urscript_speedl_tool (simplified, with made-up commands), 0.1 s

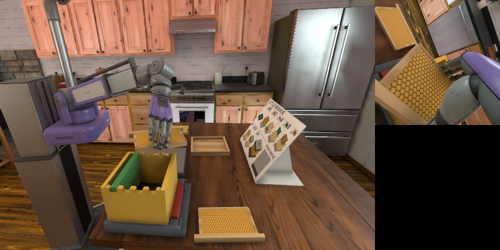R -99 267 571, -29 96 1, 31 10 -95, 93, tips 15 -13 121, 22 108 117, 4 106 122, -13 105 119, -28 98 100. Base. Camera 494, -1 37 93, 100 3 0

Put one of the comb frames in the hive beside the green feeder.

speedl(in_tool([-0.059, -0.002, 0.077, 0.03, 0.05, 0.69]), a=5)
rq_move(8)
set_thumb([0.000, 0.000, 0.000])
set_index([0.000, 0.000, 0.000])
set_middle([0.000, 0.000, 0.000])
set_ring([0.000, 0.000, 0.000])
set_little([0.000, 0.000, 0.000])
set_base([0.000, 0.000, 0.00])
